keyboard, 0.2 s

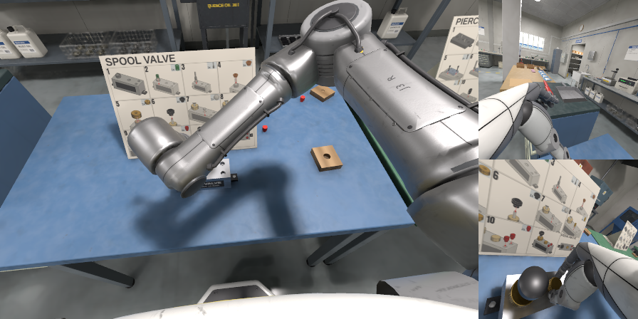R -97 498 341, -1 100 -1, 54 1 84, 13, tips 15 29 134, 16 68 135, 7 48 68, -12 47 60. L -544 247 233, -14 66 74, 98 18 3, 104, tips 9 10 133, 25 -112 135, 6 -113 135, -11 -113 131. Base. Head -6 54. Camera 577, 0 81 59, 100 0 0

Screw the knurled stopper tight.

R> q1 x13 thumb -1 -14 4 index -2 11 3
